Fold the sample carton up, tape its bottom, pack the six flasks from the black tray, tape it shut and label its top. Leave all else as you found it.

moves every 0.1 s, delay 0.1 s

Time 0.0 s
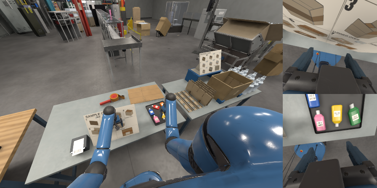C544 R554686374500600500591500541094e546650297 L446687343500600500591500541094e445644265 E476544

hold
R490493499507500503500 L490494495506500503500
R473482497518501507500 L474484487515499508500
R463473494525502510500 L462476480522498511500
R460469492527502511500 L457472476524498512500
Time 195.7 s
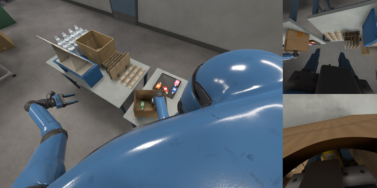C562 R535728339500600500600500497056e540650261 L367671335562557554442486581056e394625256 E470562

R496462500
R490446500501500500500
R484442501502500500500
R483442501504500500500
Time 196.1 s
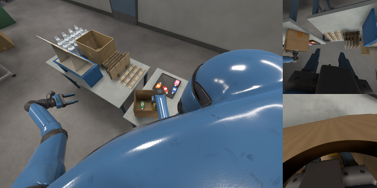C562 R531710339500600501600500497056e541650259 L367671335562557554442486581056e394625256 E470562

R487442503509500500500
R493441504514500500500
R497439504517500500500
R509452513515500500500
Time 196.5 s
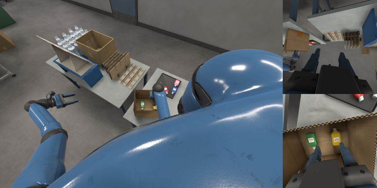C562 R527684340500598518600500497056e543649254 L367671335562557554442486581056e395625256 E470562

R529477529
R542494541
R547500545
R547501544498503500500
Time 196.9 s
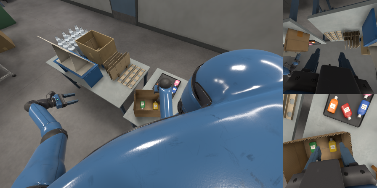C562 R540675354500596527600501497056e539651267 L367671335562557554442486580056e395625257 E470562

R548500542497508500500
R548500541496510500500
R547501541495510501500
R547502542495510501500
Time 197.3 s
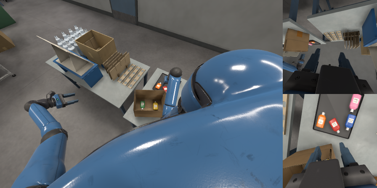C562 R561675372501598522599502486056e544649290 L367671335562557554442486581056e394625256 E470562

R547503542495510501500
R547505542495511501500
R547506542495511501500
R544508539495511501500
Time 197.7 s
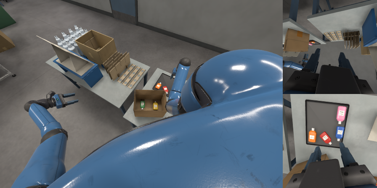C562 R581678390502599514596502471056e555640313 L367671335562557554442486581056e394625256 E470562

R539510535495512501500
R533512530494512501500
R526516522494513501500
R517518514495513501500
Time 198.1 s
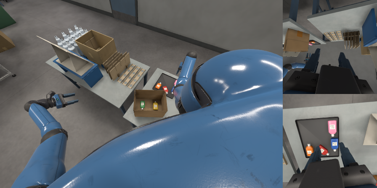C562 R597683404501600504589501454056e565624331 L367671335562557554442486581056e394625256 E470562

R508511507497508500500
R502503502
hold
hold
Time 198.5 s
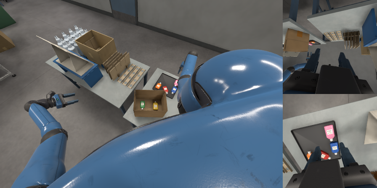C562 R601687407500600500584500446056e567620335 L367671335562557554442486581056e394625256 E470562

hold
hold
R500501501
hold
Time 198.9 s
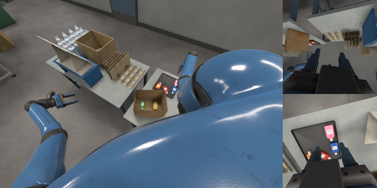C562 R601687407500600500584500446056e567620335 L367671335562557554442486581056e394625256 E470562

hold
hold
R500502500 L500502500
R500507500e501506501 L500507500e500507500
R500514500e500516500 L500514500e500516500
